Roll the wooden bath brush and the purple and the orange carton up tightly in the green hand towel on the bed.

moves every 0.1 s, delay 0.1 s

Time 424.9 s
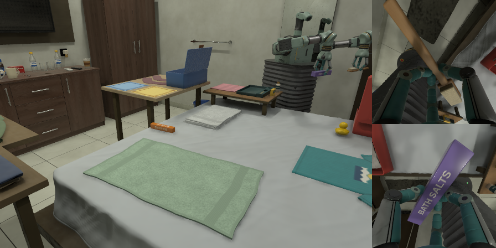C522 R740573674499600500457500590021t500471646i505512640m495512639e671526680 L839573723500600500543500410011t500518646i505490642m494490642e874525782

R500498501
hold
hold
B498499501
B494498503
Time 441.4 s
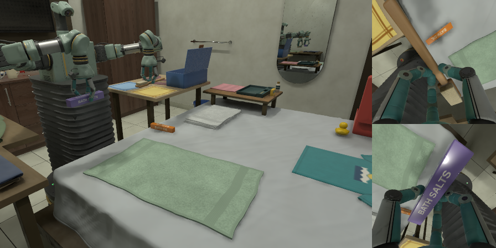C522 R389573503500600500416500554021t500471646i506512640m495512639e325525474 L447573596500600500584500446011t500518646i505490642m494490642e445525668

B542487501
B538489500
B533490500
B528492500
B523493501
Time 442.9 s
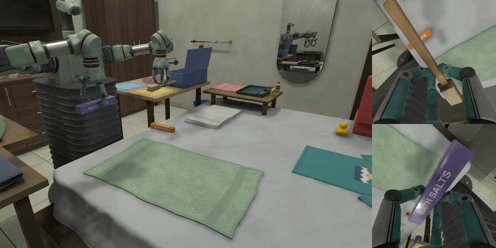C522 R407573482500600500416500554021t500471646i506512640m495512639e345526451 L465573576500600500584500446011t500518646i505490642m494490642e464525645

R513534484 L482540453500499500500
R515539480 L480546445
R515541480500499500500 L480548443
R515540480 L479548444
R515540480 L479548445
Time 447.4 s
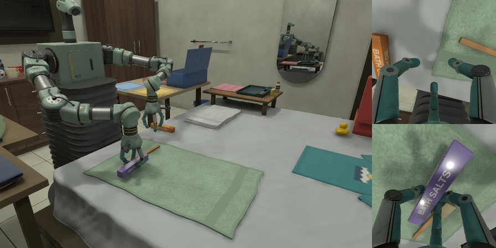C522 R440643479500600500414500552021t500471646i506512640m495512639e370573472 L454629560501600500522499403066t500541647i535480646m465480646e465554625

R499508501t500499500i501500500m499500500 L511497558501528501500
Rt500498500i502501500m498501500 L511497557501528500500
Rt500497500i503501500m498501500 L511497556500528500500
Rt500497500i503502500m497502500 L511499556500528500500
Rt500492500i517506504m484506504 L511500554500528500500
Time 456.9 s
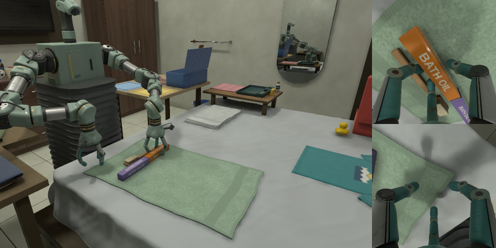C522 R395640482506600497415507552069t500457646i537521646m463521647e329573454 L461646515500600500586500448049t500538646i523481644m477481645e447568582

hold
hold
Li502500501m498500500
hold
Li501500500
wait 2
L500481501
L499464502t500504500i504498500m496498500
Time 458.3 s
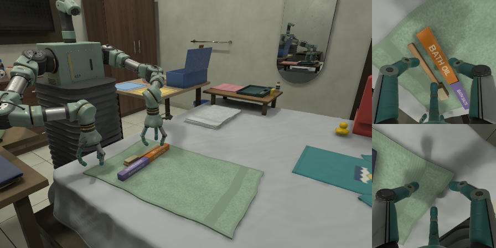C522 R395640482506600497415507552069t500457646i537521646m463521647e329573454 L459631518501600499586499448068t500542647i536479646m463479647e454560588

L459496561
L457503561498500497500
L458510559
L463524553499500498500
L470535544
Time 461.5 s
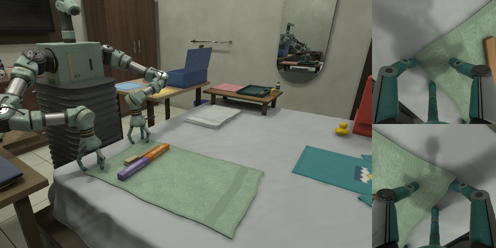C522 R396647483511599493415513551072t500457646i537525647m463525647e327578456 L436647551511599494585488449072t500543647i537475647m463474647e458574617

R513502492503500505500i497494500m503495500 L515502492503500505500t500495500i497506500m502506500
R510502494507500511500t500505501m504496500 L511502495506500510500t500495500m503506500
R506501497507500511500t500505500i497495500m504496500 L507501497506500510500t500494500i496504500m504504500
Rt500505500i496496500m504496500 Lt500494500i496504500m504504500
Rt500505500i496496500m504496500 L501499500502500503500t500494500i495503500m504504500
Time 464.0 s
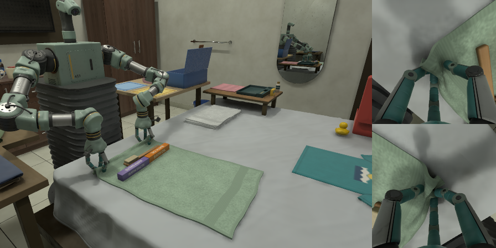C522 R400648480501600500414501552018t500469647i509504647m491505648e334577456 L440648548500600500586500448016t500531647i506497647m491495647e459572614

Ri493497499m507497499 Li494503499m506503499
Ri492497498m504499498 Lm507504499
Rt500511497i485493491m515492491 L499500501t500496499i493503497m506503497
Rt500525489i470485475m530484475 Lt500481493i477512483m523512483
Rt500535481i461480458m541479458 Lt500469485i464519465m536519466
Rt500530483i460482458m542481458 Lt500467481i459520454m541520456
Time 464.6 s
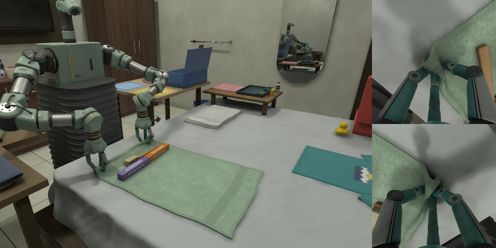C522 R400648480500600500414500552010t500477645i507498647m491500647e334577456 L440648548500600500586500448009t500527646i504501648m494500648e459572614

Lt500472483i460517456m540517458
Rt500527484i461483460m541482460 Lt500473484i460517457m540517459
R499498501
R501492499 L502492500
R505483497 L506482497
R509474494 L511472494
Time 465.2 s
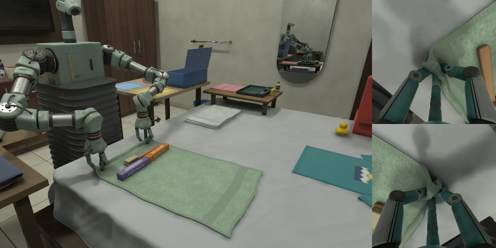C522 R400648480500600500414500552007t500480644i506498646m492499646e334576456 L440648548500600500586500448006t500521644i503504646m494503646e459572614

R514468492499500499500 L516467491499500499500
R521465488498500498500 L522465487499500498500
R527464485497500496500 L528464484498500496500
R533465481497500495500 L533465480497500495500
R537467478496500494500e520490502 L537467478496500494500
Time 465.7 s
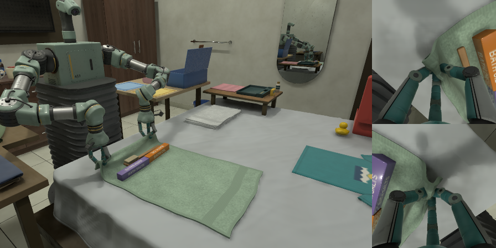C522 R405637476502600499414502552007t500480644i506498646m492499646e338571455 L446637544501600499586498448006t500521644i503504646m494503646e461565612

R540472476496500493500 L540473477496500493500
R542478476495500492500 L542478475495500492500
R543484474495500491500 L544484474495500491500
R545490474494500491500 L545490474494500490500
R543496474494500490500 L543495475494500490500
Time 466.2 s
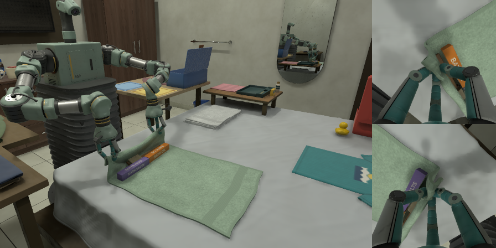C522 R421628467510599494415512551007t500480644i506498646m492499646e346567456 L462628535510599494585489449006t500521644i503505646m494503646e462558608

R540501476493500490500 L540501477494500490500
R535506479493500490500 L536506479494500490500
R532510481493500490500 L533510481494500490500
R530513482494500490500 L531513483494500490500
R529514483494500490500 L529515484494500490500
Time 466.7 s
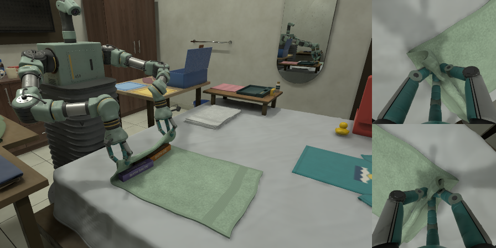C522 R436629458522597487417525550007t500480644i506497646m492498646e353570460 L477628526522597487583475450006t500521644i503505646m494503646e460558603

R528515484494500491500 L527517484494500491500
R526517484495500491500 L527517485495500491500
R525518485495500492500 L526518486495500492500
R523520486496500493500 L523520487496500493500
R520521489496500494500 L520521489496500494500
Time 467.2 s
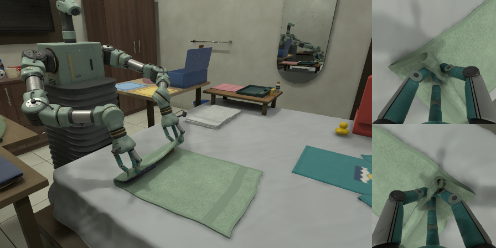C522 R447635451532593481421538548007t500480644i506497646m492498646e357575464 L488635519532593481579462452006t500521644i503505646m494503646e457564599

R516523491 L516523490i461518458m539518459
R512517493498500497500t500523487i466487469m535486469 L513518493498500497500t500477487i467514467m533514468
R509509494t500511496i487499489m514498489 L509510495t500489496i489502489m512503489
Rt500498501i510512499m492511499 L506502497t500501502i514488500m490487500
R503498499t500500503i511512501m491511501 L503497499t500500503i515488501m488489501
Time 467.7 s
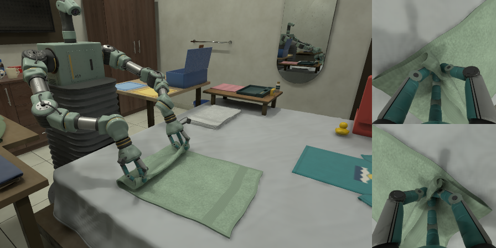C522 R454643447537590478423543547007t500480644i506498646m492499646e362578469 L495643515537590478577457453006t500521644i503504646m494503646e453570594

R499487502500500501500t500492503i518514501m484513501 L499487501500500501500t500506504i521484502m482485502
R496473504502500503500t500497502i510507502m489508502 L495473503502500503500t500503502i512490502m490493502
R491461511504500507500t500491500i511507501m489507500 L487461504504500507500t500508500i510492501m490493501
R487456519506500510500t500485500i513507501m487507500 L477456503506500510500t500514499i512493500m488493500
R484459531508500513500t500478500i519511500m482510500 L465459501508500513500t500521499i517490500m482489500
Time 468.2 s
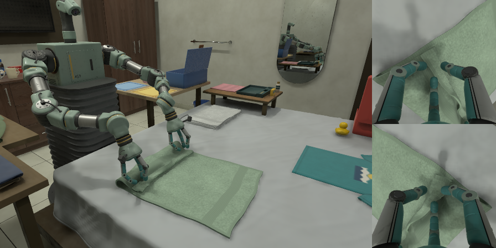C522 R454638447535591479422541547036t500475647i522513646m477514646e363575468 L495637515535591479578459453035t500525647i523487647m478487647e455566594

R481464541509500515500t500474500i523513500m478512500 L455465498509500516500t500525500i522487500m478487500
R480469549510500517500t500474500i524514500m476513500 L447470496510500517500t500526500i524486500m476486500
R478472552511500518500t500473500i525514500m475514500 L444473495511500518500t500525500i525486500m475486500
R483478543509500515500t500473500i524514500m475514500 L454478496509500515500t500528499i524486499m475486499
R488485528t500482500i518510499m482510499 L470485499t500521500i519489499m481489499
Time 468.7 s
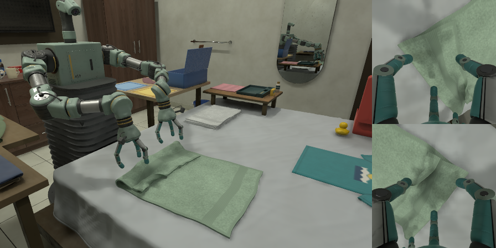C522 R447625462518598489416521551108t500437647i553531647m447531647e365568466 L479625515517598489584480449105t500561647i552470648m448470648e456556590

R494493515503500506500t500490499 L485492500t500511500
Rt500496499 Lt500504500
Rt500499499
hold
R499498501
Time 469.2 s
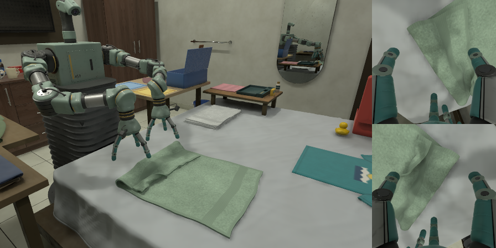C522 R444622469509599495415510552142t500418647i571541646m429541646e368565467 L471622514509599495585490449142t500582647i572459646m429459646e455553587

hold
hold
R499498502
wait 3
R501517500501500501500t500502500i498499500m502499500 L502518500501500501500t500498500i498501500m502501500
R503536499502500502500t500506500i495497500m505497500 L505536498502500503500t500495500i495503500m505503500
R504551499502500503500 L506551498t500495500
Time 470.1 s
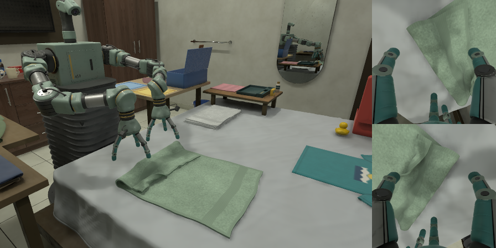C522 R444623469508600495415510552142t500420646i570540647m430540646e368565467 L471623514509599495585490449142t500581647i570459647m430459647e455553586

R504554498t500502500i499500500m501500500 L505554498t500496500i496502500m504502500
R502552499t500504501i495497502m506497502 L503552499t500498501i497502501m503502501
R501547499t500501500i497498500m503498500 L502547500t500494502i492505503m508505503
R501533499497500497500t500510500i490494500m510494500 L501534500498500497500t500495500i494503500m506503500
R501518500496500494500t500510500m508495499 L501519500497500494500t500491499i492505499m508504499
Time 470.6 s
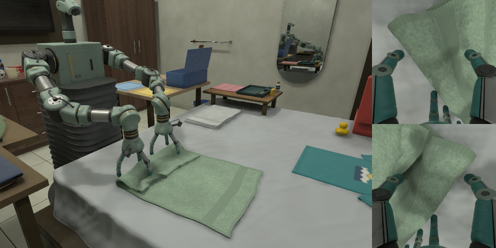C522 R445643468506600497415506552130t500426647i563537648m438536647e372574474 L473643513506600497585493448129t500574648i562464648m438464648e448564580

R501506499494500491500i491495499m509495499 L502506500495500491500t500492498i494503498m506503498
R501500500494500490500t500506500i491495500m509495500 L502500501494500490500t500493499i492505499m508505499
R501498500t500505500i491495500m510494500 L501498501t500493500i491506500m510506500
Rt500506500i490494500m511494500 Lt500493500i490506500m510507500
Rt500507500i490494500m510494500 Lt500493500i490506500m511507500
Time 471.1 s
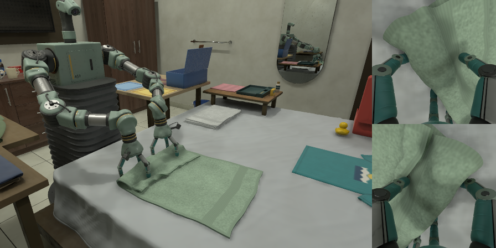C522 R446646468515598491416518551102t500439647i550529647m450529647e367578473 L474646512515598491584482449105t500562647i551471647m448469646e449568583

Rt500508500i490494500m510494500 Lt500493500i490506500m510507500
Rt500508500i490494500m510493500 Lt500493500i490506500m511507500
Rt500508500i490494500m510493500 Lt500493500i490506500m511507500
Rt500508500i490494500m510493500 Lt500493500i490506500m510506500
Rt500511500i489494500m510494500 Lt500493500i489506500m510506500
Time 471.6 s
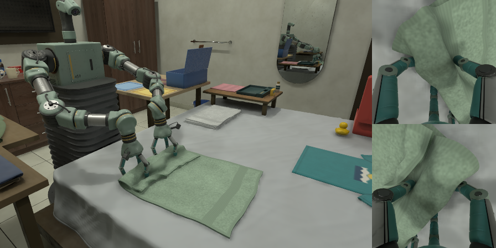C522 R446646468516598491416519551074t500450647i536521647m462522647e367579473 L474646512516598490584482449077t500551647i537479647m460477646e449568584

Rt500512500i490494500m511493500 Lt500489500i489506500m510506500
Rt500500499i495497499m499499499 Lt500488500i495503500m510506500
Rt500501499i498498499m502497499 Lt500488500i495504500m504503500
Rt500506499i494495498m507493498 Lt500497499i496504498m503503499
R499498501t500511499i490493497m513491497 Lt500493498i490508496m508507497
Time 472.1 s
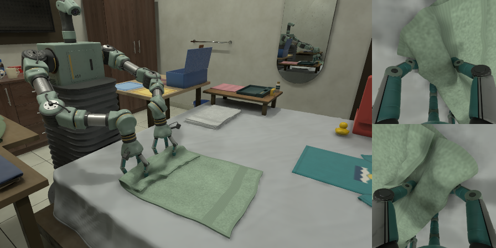C522 R446646467516598491416519551066t500452647i527517647m464523647e367579473 L474646512516598490584481449064t500544648i530481648m466478647e449568584

Rt500513498i488492496m515490496 Lt500489497i486511495m513510496
Li486510495m513509496
Lt500488498
Rt500512498m508491497
Rt500513498i496494498m505492498
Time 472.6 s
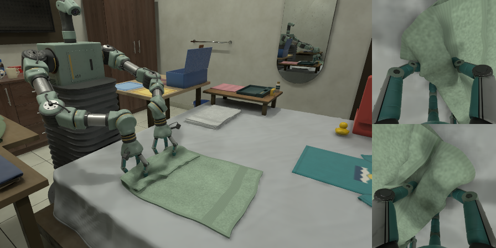C522 R446646467516598490416519551050t500454646i518514645m475519645e367579473 L474646512516598491584482449056t500545647i522483646m470480646e449568584

hold
hold
R491497507502500504500i496493498m503493499 L491497506502500504500
R479495514506500510500t500513498 L479495513506500510500i493509497
R468492521509500516500m503493499 L467493520509500516500
R461491524512500519500m503494499 L460491524512500519500
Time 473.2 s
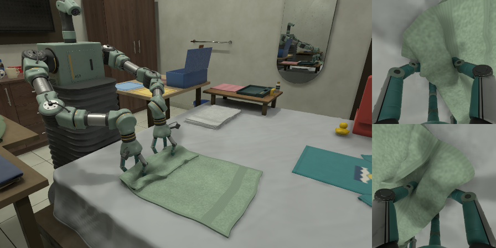C522 R444646469511599493415513552046t500455646i515514644m478517644e367578472 L472646514511599493585487449055t500545647i521483645m472480645e449568584

R458491525512499521500 L458490525512500521500m507508498
R458491525513499521500t500514498 L458490525513500521500
R459491525513499522500i498494498m503494498 L458491525513500522500i494508497e496502496
R460491525513500522500 L458491525513500522500t500487498
R460491525513500522500 L458492525513500522500i494508497
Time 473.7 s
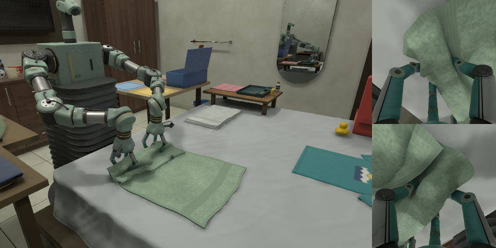C522 R428643479485599509416483551044t500456647i514514644m479517644e366576470 L456643523485598509584517449053t500545647i520484645m473481646e450566585

R460492526513500522500 L459492525513500522500
R459492526513500522500m502494499 L459492525513500522500
R460493525513499522500 L460492525513500522500
R460493525513499522500 L460493525513500522500
R461494525513500522500 L460494524513500521500
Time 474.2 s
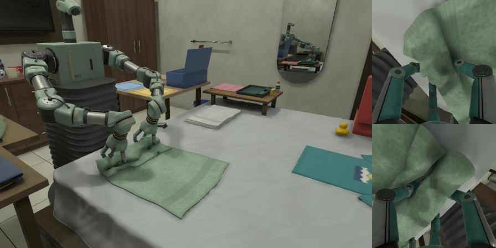C522 R412641488459588525425453546044t500456647i514514644m480517644e367574470 L440641533459588525575548455052t500545647i520484645m474481646e449568584

R461495525513500522500 L460495524513500521500m506507498
R461495524513500521500 L461496524513500521500
R474496516508500512500t500511498i502496500m498495500 L473497517507500513500t500489498i498506498m503506498
R491497506500500500500t500510499i509500502m494498502 L491497506500500500500t500491499i505502500m498503500
R509497495492500488500t500499500i523508503m482505503 L508496496492500488500t500501500i519494501m486496501
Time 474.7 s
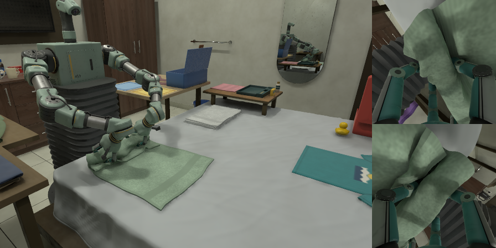C522 R399639496440571537439430537044t500456647i514513644m480518644e367573470 L427639541440571536561570463053t500545647i520484645m474481646e447571584

R520496489488500481500t500502500i521507503m485502502 L519495489488500480500t500497500i515496501m491499501
R527494484486500477500t500498500i524509501m481504501 L526493485486500477500t500503500i520493501m484496501
R530492482486500476500t500492500i520509500m480507500 L530492483485500476500t500508500i516493500m484494500
R531492481485500476500i514507500m481507499 L531492482485500476500t500509500i510494500m489495500
R530492483485500476500t500499500i505502500m489503499 L530493483485500476500t500501500i501499500m499499500
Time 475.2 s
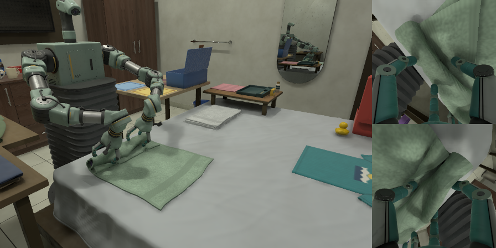C522 R407638491459588525424452545083t500451647i544525647m457525647e363573467 L435638536460588525575547454085t500550647i544475647m455475647e452568589

R530494483485501475500t500496500i504502500m487504498 L530494483485500476500t500504500i502498500m499498500
R531496483485501475500i501501500 L530496482485500476500e505498510
R531495482486501476500m492502499 L531495482486500477500
R531492482486500477500t500496500i501501500m495500500 L530492482486500477500i502499500m498499500
R523478486488500481500t500489500i508505500m490503499 L523479487488500481500t500509500i509495500m491495500
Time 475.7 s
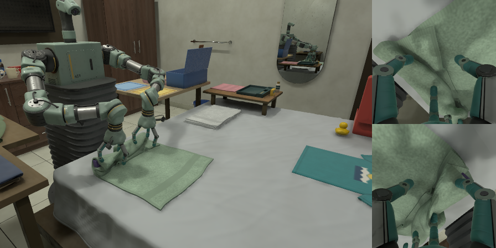C522 R419637484489599507415487551100t500446647i548528647m444532645e358575464 L447637529489599507585513449093t500555647i547473647m453473647e455565593

R512462493491500485500t500482500i516509500m483508498 L512462493491500485500t500517500i515491500m485491500
R491455506494500489500t500475500i521512500m476512496 L491456506494500490500t500525500i521488500m479488500
R469461520496501493500t500482499m479510495 L468460520496500493500t500516500i517490499m483491499
R450472531497500495500t500491499m493504499 L448472532497500495500t500509499i510494499
R439481537497500497500m507498504 L438481538497500496500t500504499
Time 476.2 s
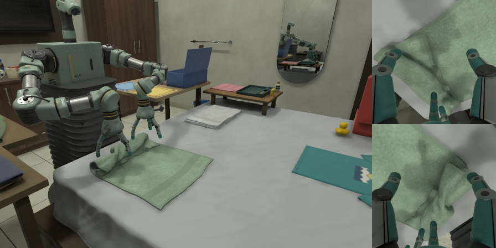C522 R420625484506600497415507552142t500419647i570540647m418545641e352571460 L448625528506600497585493448142t500579647i569460647m431460647e459559598

R448488532498500498500m511496506 L448488533t500503499m499499500
R465493521 L466493522t500501500
R483497511 L484497512
hold
hold
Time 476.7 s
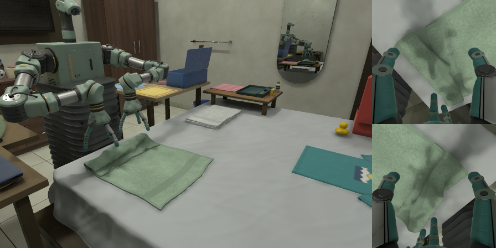C522 R405621492509599494415511551142t500418646i571541647m428542647e343567455 L432621537509599494585489449142t500582647i571459646m429459647e460558602

hold
R493510509501500501500 L490510506501500501500
R487523516501500502500 L481523511501500502500
R482535522502500502500 L475535515502500502500
R483539523502500502500 L475540515501500502500
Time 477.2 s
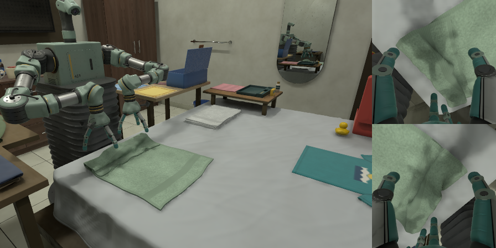C522 R403625495508600495415509552142t500418646i571541647m428541647e343569455 L429625539508600495585491449142t500582647i571459646m429459647e460560602

R487540517 L482541512501500502500
R493541510 L489541507
R497541504 L496541504
R500538501499500500500t500504500i497498500m504498500 L500538501500500499500t500496500i496502500m504502500
R501527500497500496500t500512500i490494500m511494500 L501527500497500496500t500488500i489506500m511506500e496510499
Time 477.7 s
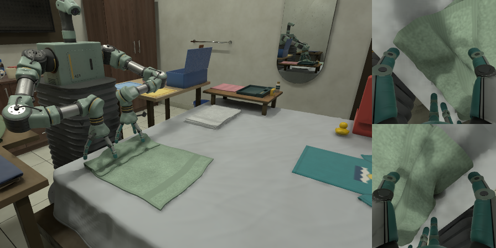C522 R399641500506600497415507552142t500418647i571541647m428541647e340579459 L424641542506600497586493449142t500582647i571459646m429459647e457571604

R501515501495500492500 L501515500495500492500i489506500m510506500e500498495
R500505501t500510500i491495499m508495499 Lt500490500i490506500m509506500e502492495
R500499501497500494500t500506500i491495499m508495499 L499500501496500495500t500494500i490506500m509506500
Rt500506500i490495500m509494500 Lt500495500i489507501m510505500
Rt500505500i489494500m510494500 Lt500495500i489507501m510505500
